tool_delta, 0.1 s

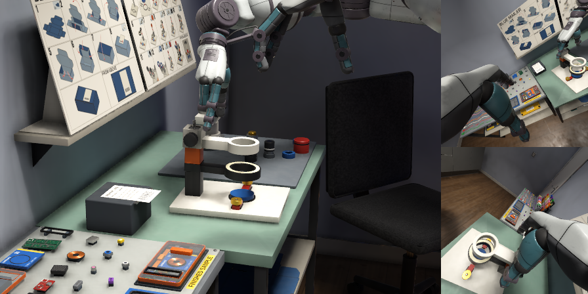R -10 447 1682, 0 100 -1, -22 -1 -98, 83, tips 21 -12 152, 21 129 153, 8 54 94. L 151 236 1268, 0 100 0, 98 0 -22, 119, tips 22 14 152, 30 -130 154, 6 -130 154. Base. Camera 662, 0 30 96, 100 -1 0

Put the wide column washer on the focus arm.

R508471492500500501486t500512501i500492502m500500500 L500500500
